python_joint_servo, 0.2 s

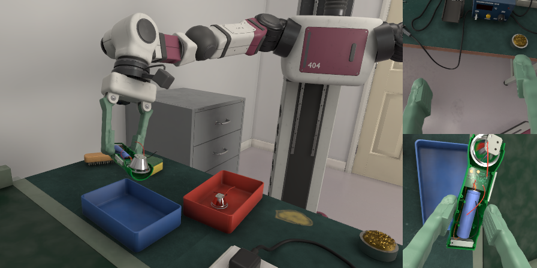R joints 61 49 20 -135 72 -80, 631 -454 794, 44 4 -90, 67 -67 30, 32. L joints 34 47 104 -120 85 19, 533 227 875, 64 -32 -70, -21 -95 25, 100. Torso joints 576. Camera 1059 -255 966, -95 -14 -30, -16 99 5
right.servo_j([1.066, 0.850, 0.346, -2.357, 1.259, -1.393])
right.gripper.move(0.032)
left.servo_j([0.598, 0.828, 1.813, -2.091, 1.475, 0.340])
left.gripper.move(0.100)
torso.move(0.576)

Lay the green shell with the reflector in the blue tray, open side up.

right.servo_j([1.060, 0.849, 0.356, -2.355, 1.261, -1.388])
right.gripper.move(0.023)
left.servo_j([0.601, 0.828, 1.812, -2.090, 1.478, 0.342])
